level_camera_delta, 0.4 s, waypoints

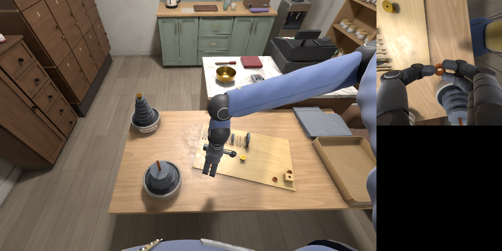R 108 747 376, 0 100 1, -35 1 -94, 13, tips 0 -20 158, 15 15 160, -15 16 160. Base. Head 0 50. Camera 1726, 0 77 64, 100 0 0

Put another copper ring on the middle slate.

R368441492499461500487t500504499i500497499m500496498 B500500500
